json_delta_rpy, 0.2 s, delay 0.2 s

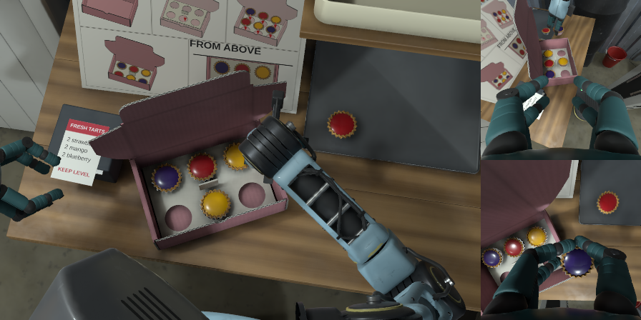R 438 -169 122, 31 -7 -95, -21 -98 1, 0, tips 19 12 119, 19 27 131, -19 61 130, -19 -7 131. L 374 179 253, 6 -76 -64, -100 -8 0, 36, tips 19 26 131, 19 -26 131, -19 -26 131, -19 26 131. Base. Camera 33 -100 1255, 33 -1 -94, -8 -100 -2

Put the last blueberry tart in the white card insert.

{"right": {"position": {"x": -2.8, "y": 15.5, "z": -10.4}, "rotation": {"roll": -0.3, "pitch": 0.0, "yaw": -1.2}}, "left": {"position": {"x": 0.0, "y": 0.5, "z": -0.1}}}
